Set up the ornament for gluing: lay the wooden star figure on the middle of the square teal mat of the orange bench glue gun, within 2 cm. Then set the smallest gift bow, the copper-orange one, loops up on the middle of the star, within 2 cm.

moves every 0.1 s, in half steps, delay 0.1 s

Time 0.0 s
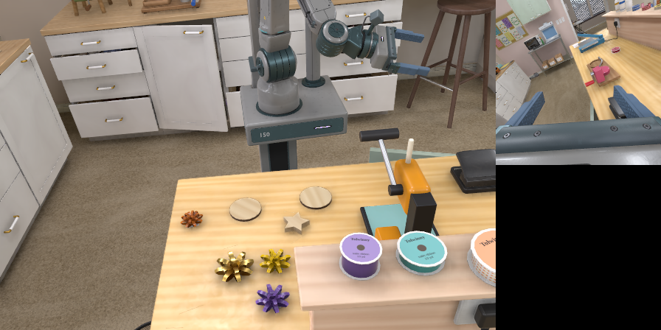C537 R596621506597525493486531406110e511559579

hold
R490506495
R480514488500502503500
R461528476498506507500
R440540464496508511500
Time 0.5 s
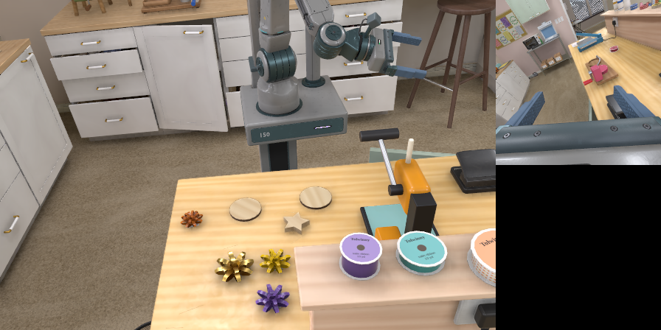C537 R594623505596527492484530406110e511560578

R425552456498508513500
R419558451499508514500
R416560448497510515500
R413560448497510515500
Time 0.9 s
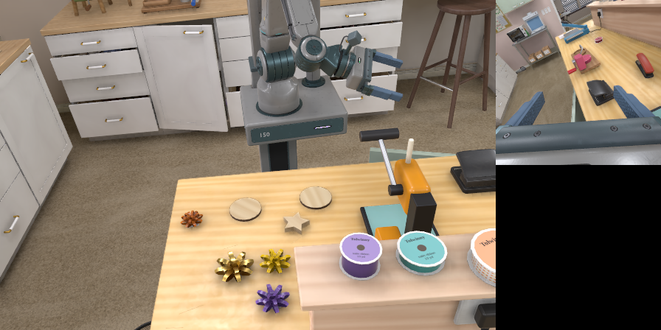C537 R578634495593535486476527407110e510560574

R413560448497510515500
R415560449497510515480
R415558449496510514500
R415558449496510514500
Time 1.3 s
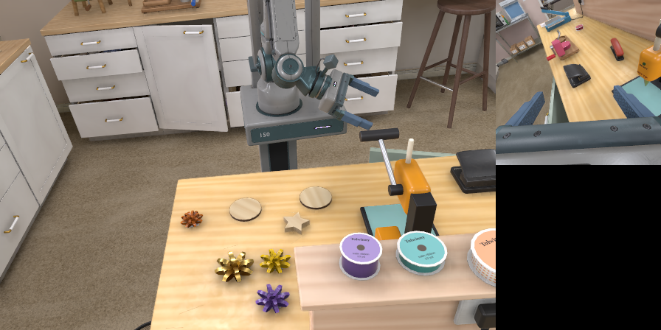C537 R560647485587544479467521408095e509562565

R413560448497510515500
R415560449497510515500
R415558449497512515500
R413558448497512515500
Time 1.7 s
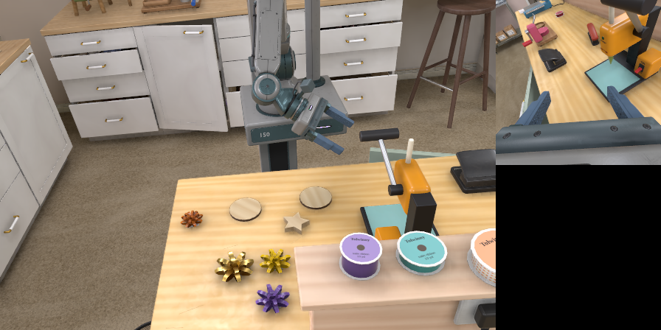C537 R542659474581552472459516410090e507566554

R412558449496510514500
R412558449496510514500
R413558451497510515500
R415558449497510515500
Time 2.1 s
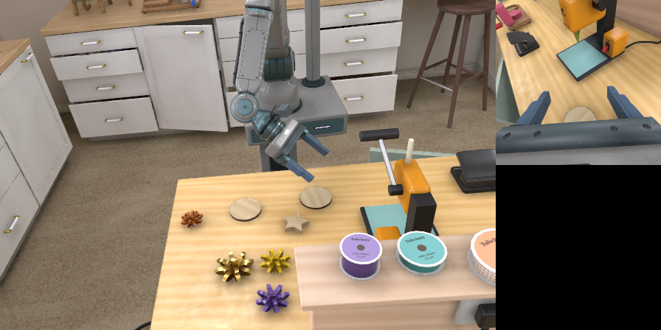C537 R524671464572559465451509413090e504572542

R417556452496510514500
R423552456496510514500
R438542464496508511500e492530462
R457530474499506508500
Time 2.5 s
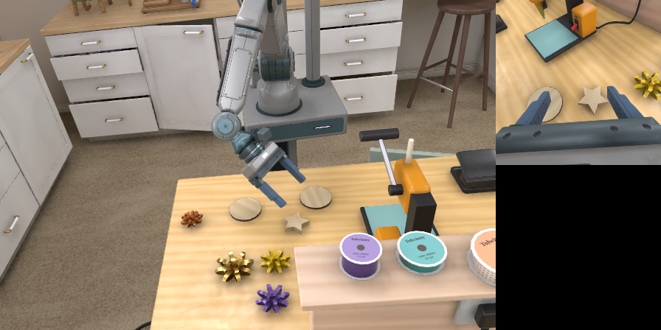C537 R507683454564565459445502417090e500579532

R477516485
R490506495
R497500500
hold
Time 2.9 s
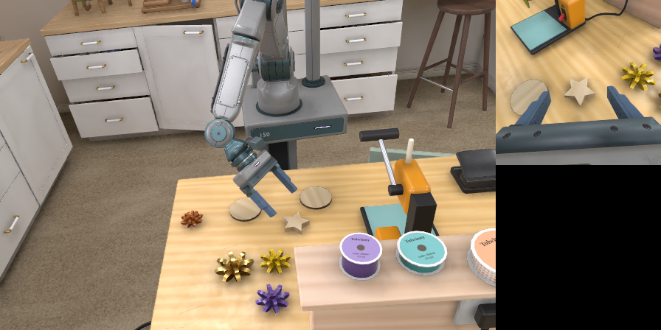C537 R503686451561567458443501418090e499582528

hold
hold
R505510496
R508522494498502501500
R513536491
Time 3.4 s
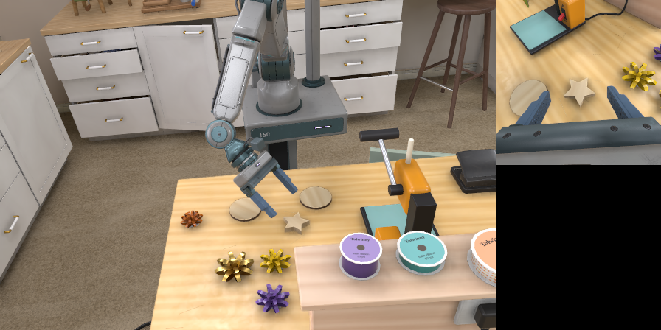C537 R503686451561567458443500418090e499583528

R516544491
R517546489
R514540488
R513530491
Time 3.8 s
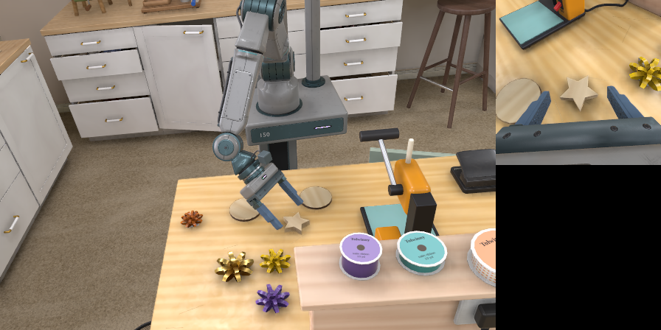C537 R506695449561567457443500418090e499587523

R509520495
R505510496
R502504499
hold
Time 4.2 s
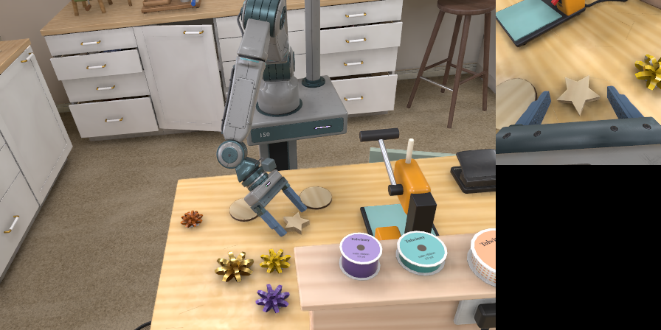C537 R508699448561567457443500418090e499590520

R501500502500500500472
hold
hold
hold
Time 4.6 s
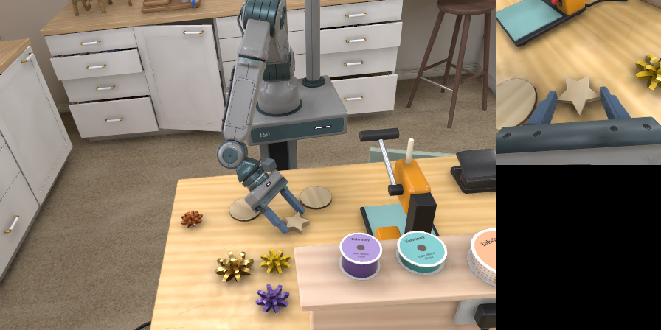C537 R508700448561567457442500418067e499590520

hold
R500500500500500500493
hold
R500500500500500500504
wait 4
R500484500
R503468500500502500500
R518454500500504500500
R538450499500506500500
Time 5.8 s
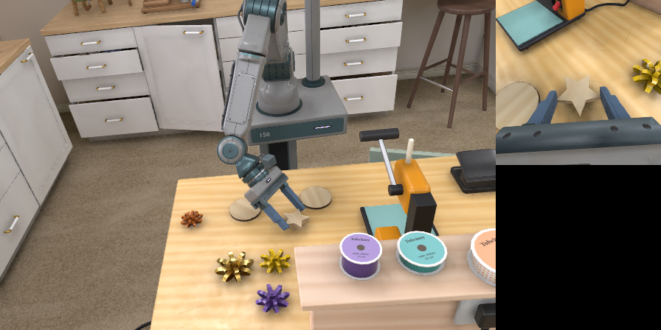C537 R509695448560567456442500419067e500588522

R568466497500510500500
R588486498500514500500
R601500498500514500500
R601500498500514500500
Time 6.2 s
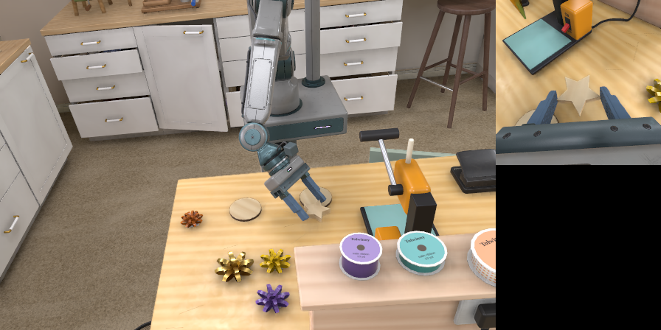C537 R523690447556567452435500424067e506582528

R601502498499516498500e553492513
R601500498499516498500e556494513
R601502498500516500500
R598500498500516500500
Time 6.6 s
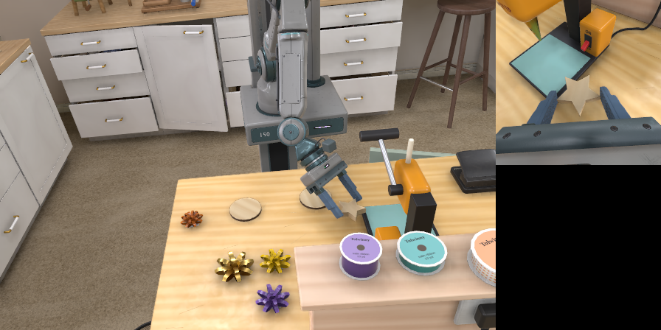C537 R545690447551567446428500431067e517580531

R592500497500514500500
R581502499500512500500
R560502499500508500500
R538500499500506500500
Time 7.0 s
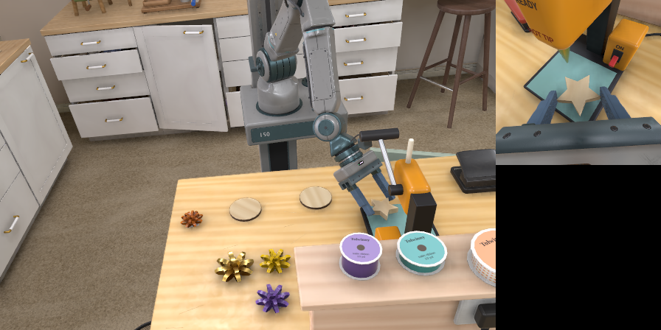C537 R563691446546567441421500438067e528580533

R517498499
hold
hold
hold
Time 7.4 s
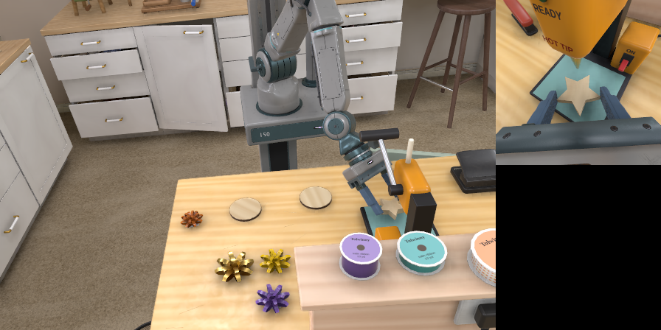C537 R566690446544567440420499440067e531581534

hold
R506504492
R511510482500500497500
R516516476
R515518474
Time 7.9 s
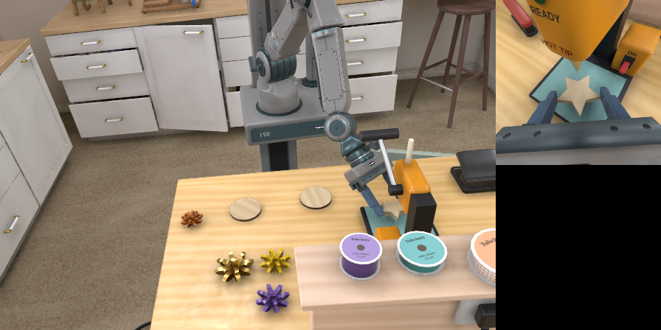C537 R567691445545567440420500440067e532582533

R513516481
R507516489500500500518
R502510496
hold
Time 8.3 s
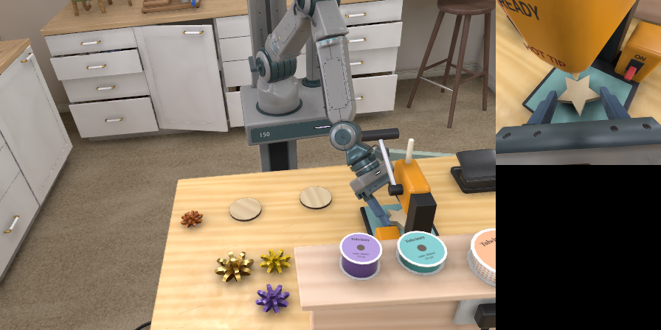C537 R570695441545567441420501440067e533586529

hold
hold
hold
R492490512
R481478524
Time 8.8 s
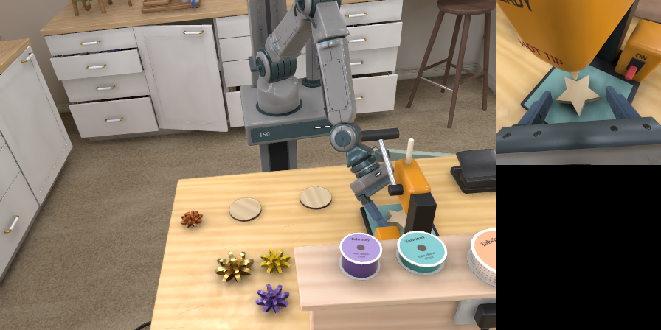C537 R570695440545567441420501440085e534587529

R462466538500502500500
R443462544500504500500
R419468540501508502500
R404480532503512500500
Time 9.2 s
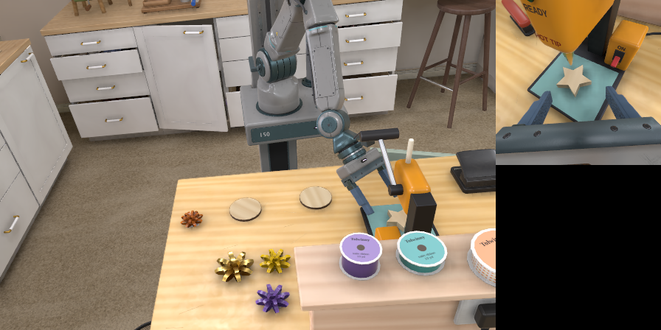C537 R561688448544567440419500442085e529580535

R392492519503516500500
R387500512503518500500
R386504511501518502500
R384504509501518502500
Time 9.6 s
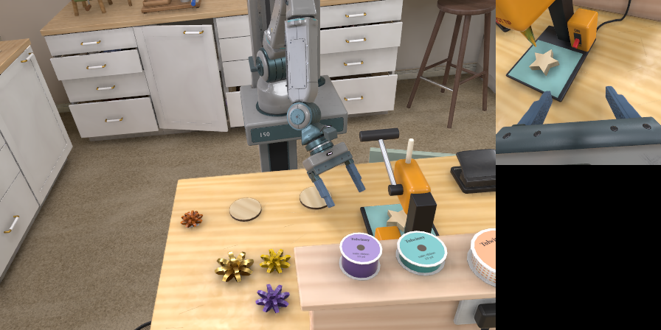C537 R538687452536568436413501452085e521574540

R386504508504518502500
R387502510504518502500
R384502509503518500500
R386502511501518502491
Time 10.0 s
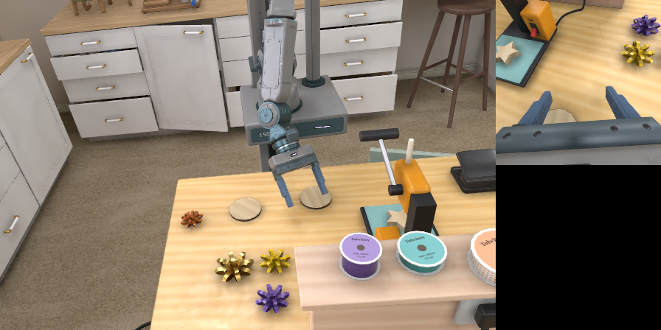C537 R514687454527569433407501463085e514573540

R384504509501518502500
R387502510503518500500
R386504511503518500500
R386504511504520502500
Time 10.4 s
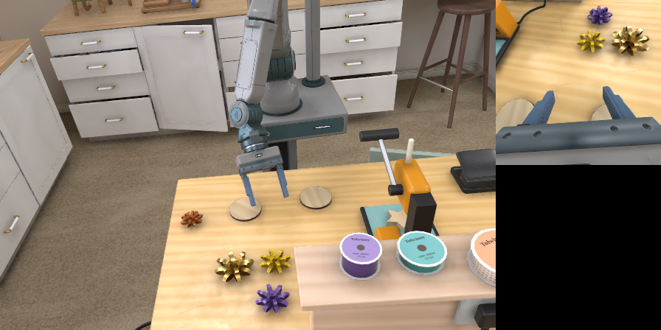C537 R491688457519570431403502475076e506573539

R386502511503520503500
R384502509501518502500
R386502511501518502500
R387502510503518500500
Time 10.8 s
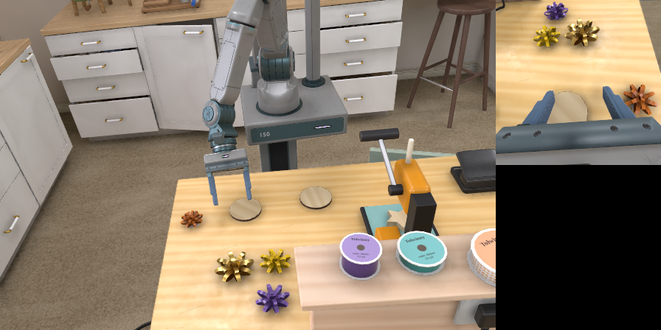C537 R470689459510572431401501487076e498575538

R394502512503518500500
R404502511501516502500
R427502507501512502500
R453500503501508502500e491510489
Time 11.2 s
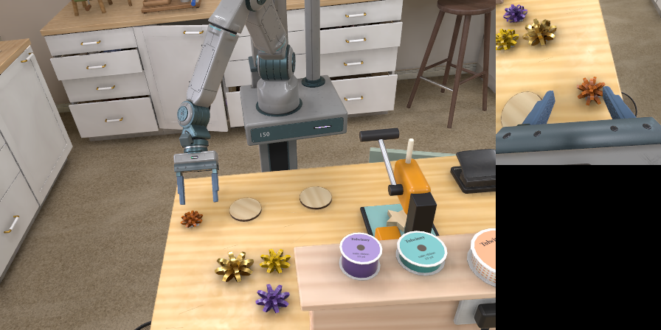C537 R448689461501573431400501500076e490577536

R477500501
hold
hold
hold
R501512492
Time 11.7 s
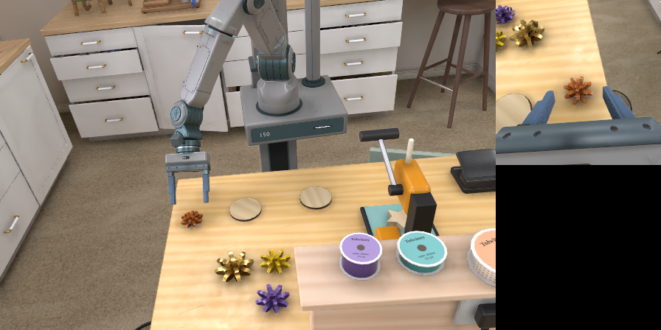C537 R441689461498573432400500503076e489579534

R501526483
R502540475
R502542472
R502538477
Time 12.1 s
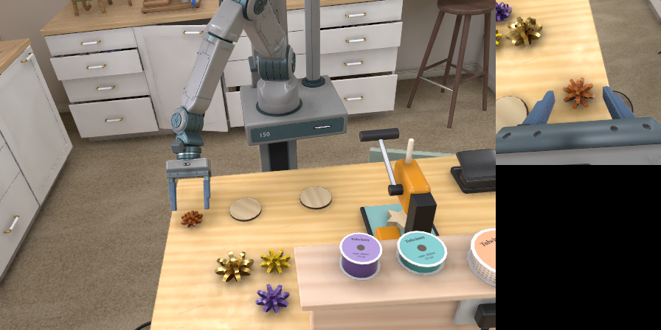C537 R441694458498573432400500503076e488582530

R501526483
R501514492
hold
hold
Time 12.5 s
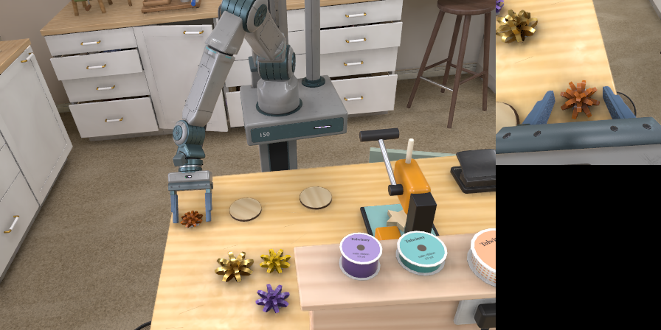C537 R442700455498573432400500503076e487587525

R498500501500502500462
hold
hold
R500500500500500500497
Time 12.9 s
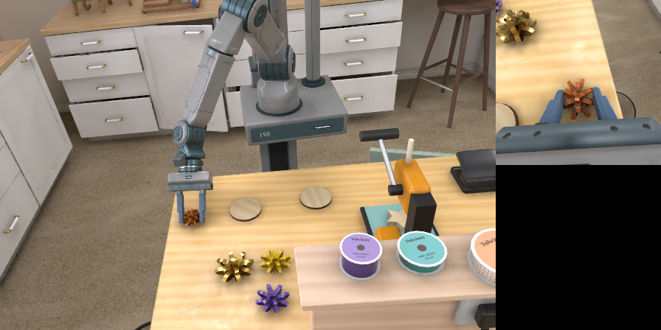C537 R441700455497573432400500504039e488587525

hold
hold
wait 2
R501482504
R502464509
